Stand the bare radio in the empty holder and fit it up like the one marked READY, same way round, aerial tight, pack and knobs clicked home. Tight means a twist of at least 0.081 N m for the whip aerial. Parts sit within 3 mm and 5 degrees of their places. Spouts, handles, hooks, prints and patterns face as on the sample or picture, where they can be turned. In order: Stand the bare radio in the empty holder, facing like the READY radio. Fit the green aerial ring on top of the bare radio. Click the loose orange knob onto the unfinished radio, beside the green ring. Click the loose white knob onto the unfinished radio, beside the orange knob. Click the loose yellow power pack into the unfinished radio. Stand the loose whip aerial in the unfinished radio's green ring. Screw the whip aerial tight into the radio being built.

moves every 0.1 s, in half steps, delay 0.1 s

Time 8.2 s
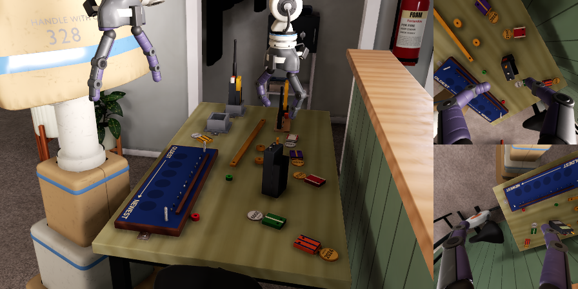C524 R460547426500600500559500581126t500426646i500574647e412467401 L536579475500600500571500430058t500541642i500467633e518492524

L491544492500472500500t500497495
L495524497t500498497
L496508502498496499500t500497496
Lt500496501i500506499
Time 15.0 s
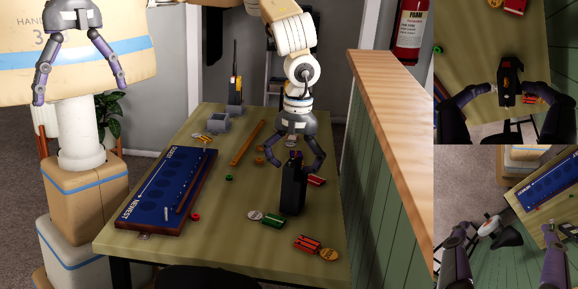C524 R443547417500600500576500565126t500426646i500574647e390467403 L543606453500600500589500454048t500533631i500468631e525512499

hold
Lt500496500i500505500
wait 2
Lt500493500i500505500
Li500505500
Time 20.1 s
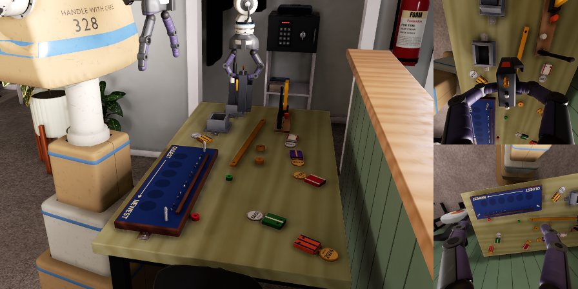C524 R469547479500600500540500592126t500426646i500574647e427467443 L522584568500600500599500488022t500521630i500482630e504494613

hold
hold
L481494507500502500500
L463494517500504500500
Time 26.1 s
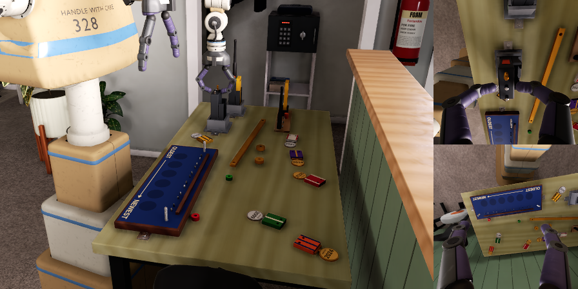C524 R469547478500600500540500592126t500426646i500574647e427467443 L501598577500600500598500480030t500524629i500477629e503503624

L502492408500496500500t500497499i500507498e520490406
L502510401500496500500t500502501i500497502e518502395
L499514409500496500500
L498512430t500502501
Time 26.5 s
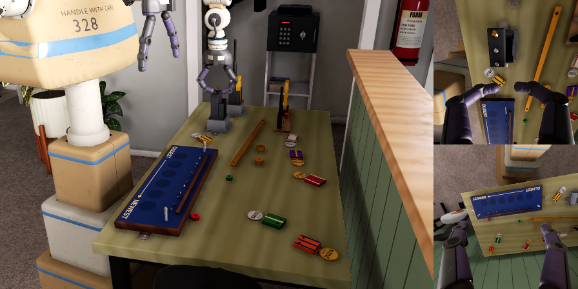C524 R469547478500600500540500592126t500426646i500574647e428467443 L502596561500600501598500483023t500522629i500482629e506500607

L497508453
L498502477
Li500499500
hold
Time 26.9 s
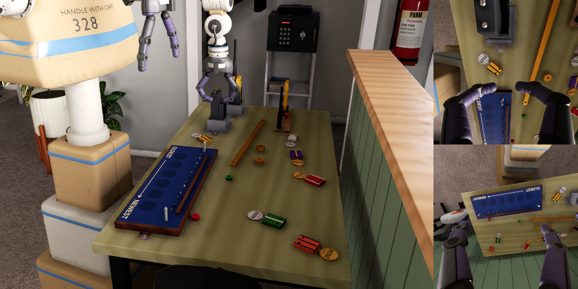C524 R469547478500600500540500592126t500426646i500574647e428466443 L502598550500600501599500484029t500524630i500478631e507502596

hold
L497498501
hold
L497498501
L498498503
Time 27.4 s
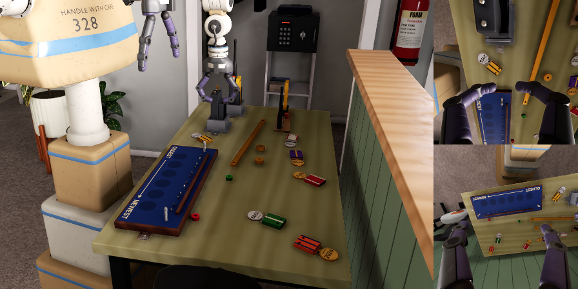C524 R469547478500600500540500592126t500426646i500574647e428466443 L502598550500600500599500483030t500524630i500477631e507503596

hold
L497498501
hold
hold
B503499495
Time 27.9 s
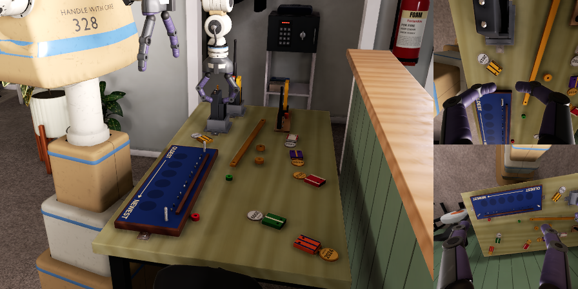C524 R469547478500600500540500592126t500426646i500574647e428466443 L502598550500600500599500483030t500524630i500477631e507503596

B510497482
B519493465
B527490450
B531488445
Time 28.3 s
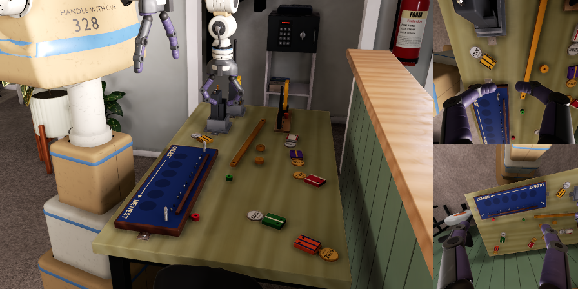C524 R468547471500600499546500589126t500426646i500574647e426467439 L506598540500600500597500477030t500524630i500477631e513503588

B531488445
B524491456
B515495472
hold
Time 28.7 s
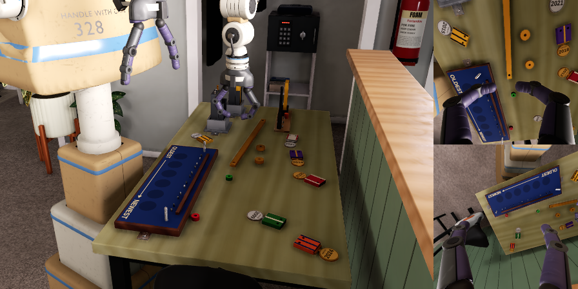C524 R467547451500600500558500581126t500426646i500574647e420466427 L514599515500600501593501463030t500524630i500477631e528503562

hold
L500498504500498500500
hold
hold
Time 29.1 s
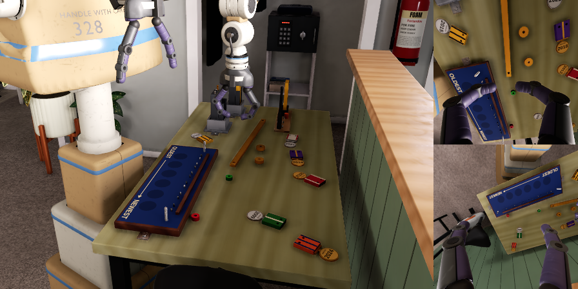C524 R466547452500600500559500581126t500426646i500574647e419466426 L514598515500600500593500463030t500524630i500477631e529503559

hold
hold
hold
hold
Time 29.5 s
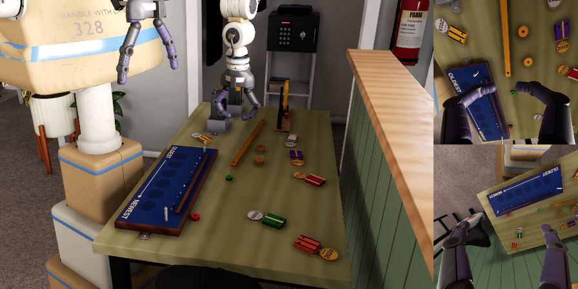C524 R467547452500600500559500581126t500426646i500574647e419466426 L514598515500600501593500463030t500524630i500477631e529503558

hold
L495504485
L492514468
L487524444500498500500
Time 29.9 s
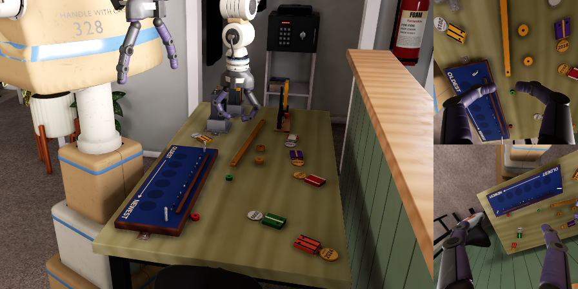C524 R467547452500600500559500581126t500426646i500574647e419466426 L514599513500600501593501463030t500524630i500477631e529503557

L483532427500496500500
L481542416
L482548414498496499500
L483556423
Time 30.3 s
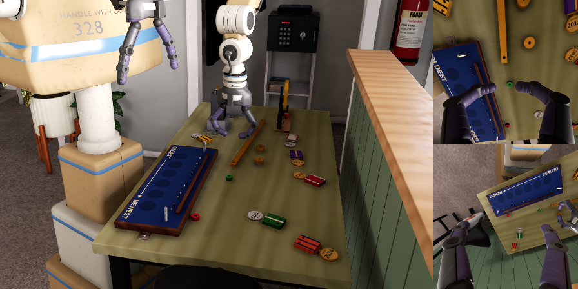C524 R467547452500600500559500581126t500426646i500574647e419466426 L511607498499600501594501465030t500524630i500477631e524509544

L487562439
L491556466
L496542488499498497500
L500522500
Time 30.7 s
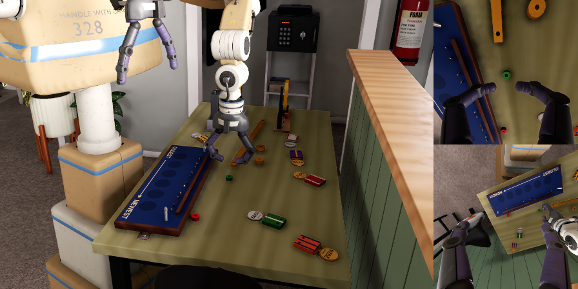C524 R466547451500600500559500581126t500426646i500574647e419466426 L509619487499600501594501466030t500524630i500477631e516519531

L499508502498500499500
hold
hold
hold
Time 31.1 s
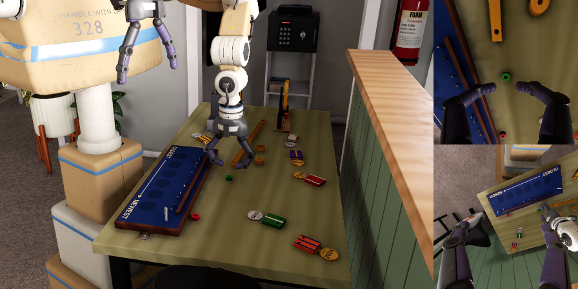C524 R466547451500600500559500581126t500426646i500574647e419466426 L509621486500600501594500467030t500524630i500477631e515521531

hold
hold
L500496504
hold
L499496502
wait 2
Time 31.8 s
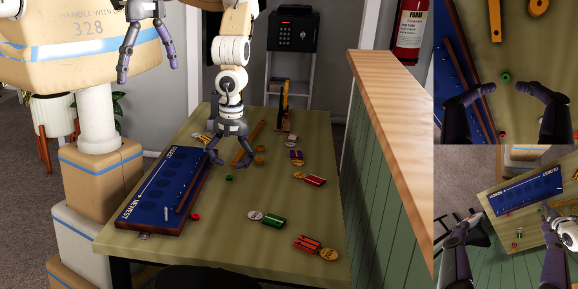C524 R466547451500600500559500581126t500426646i500574647e419466426 L509621487500600501594500467030t500524630i500477631e515521531

hold
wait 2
L498510503
L497524505498500499500
L496536502
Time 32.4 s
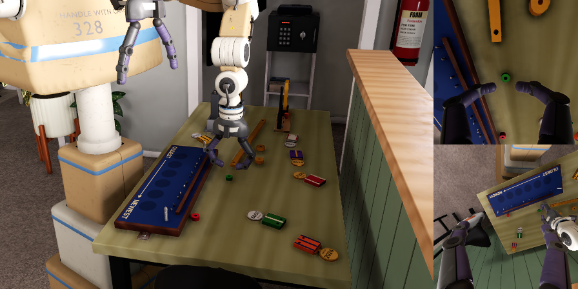C524 R466547451500600500559500581126t500426646i500574647e419466426 L509623487500600501594500467030t500524630i500477631e515522531

L496540502
L499534502
L499522502
L498512503
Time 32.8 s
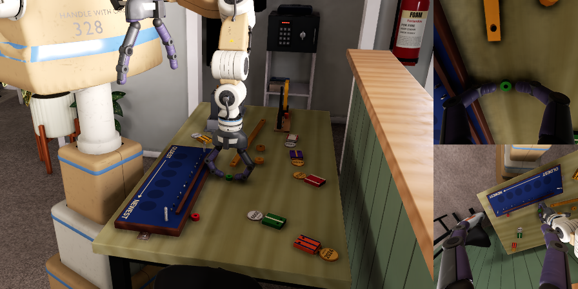C524 R466547451500600500559500581126t500426646i500574647e419466426 L509631487500600500594500467030t500524630i500477631e513527530

hold
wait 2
L498500503t500500501
Li500500502
hold
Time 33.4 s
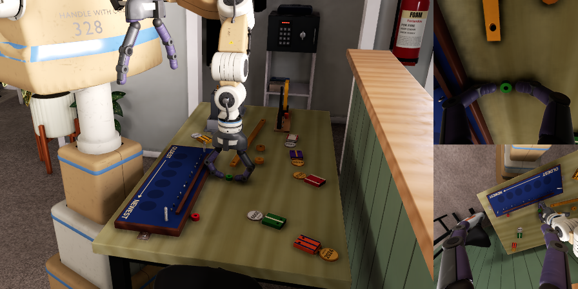C524 R466547451500600500559500581126t500426646i500574647e419466426 L509631487500600500594500467030t500524630i500477630e513528530

Lt500500501
hold
Lt500500501i500499502
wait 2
Lt500495501i500505501
Lt500495500
Li500505500
Lt500497500i500505500
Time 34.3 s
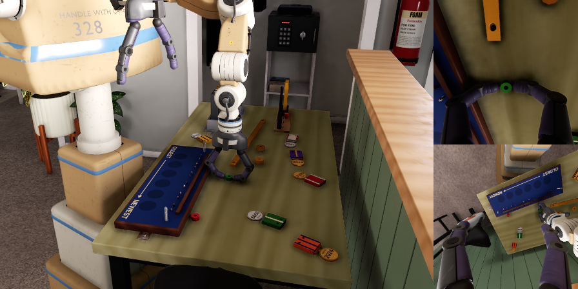C524 R466547451500600500559500581126t500426646i500574647e419466426 L509631487500600500594500467022t500520630i500481630e513528530

Li500505500
hold
L498500503t500497501i500504501
Lt500501500i500500501
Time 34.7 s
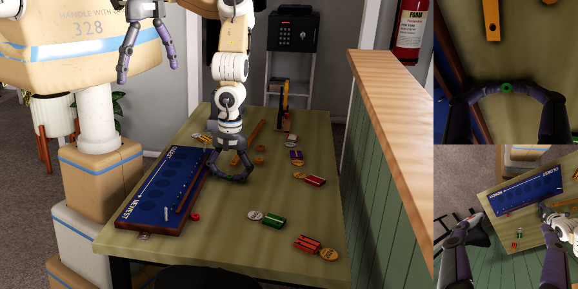C524 R466547451500600500559500581126t500426646i500574647e419466426 L509631487500600500594500467016t500518630i500485630e513528530

Lt500499499i500503499
Li500504498
L498488503t500497499i500505498
L498470503i500504499
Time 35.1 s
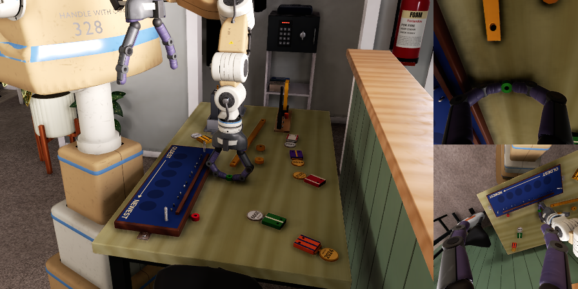C524 R466547451500600500559500581126t500426646i500574647e419466426 L509631487500600500594500467015t500518629i500486629e513528530

L499442502i500504499
L499420502e516444505
L499414502e513436506
L498428503
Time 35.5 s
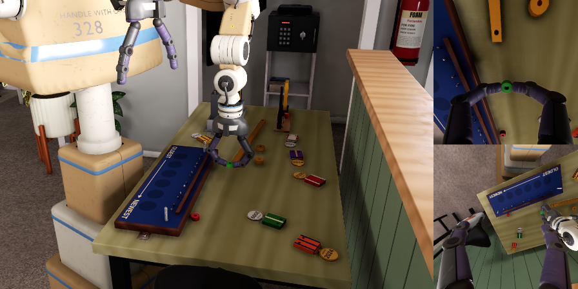C524 R466547451500600500559500581126t500426646i500574647e419466426 L509619487501600500594499467014t500517629i500487630e516521531

L498454503
L499478502
hold
L497496501
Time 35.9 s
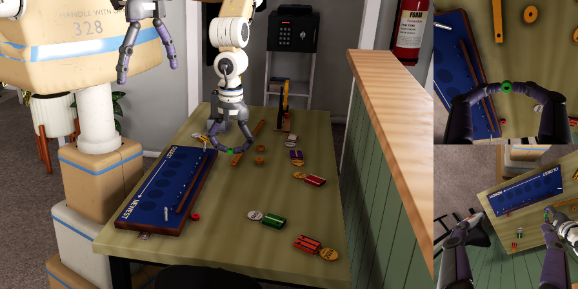C524 R466547451500600500559500581126t500426646i500574647e419466426 L509611487500600500594500467014t500517629i500487630e517513533

hold
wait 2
L496500502
hold
hold
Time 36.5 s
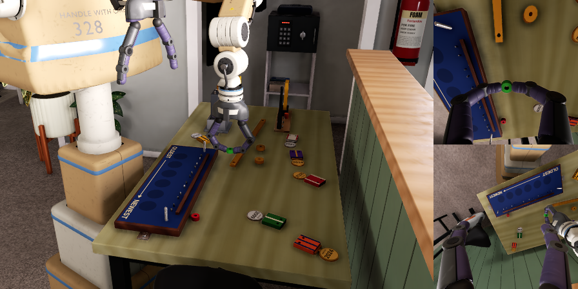C524 R466547451500600500559500581126t500426646i500574647e419466426 L509611487500600500594500467014t500517629i500487630e517513532

hold
B499502501
B497509502
B493519504
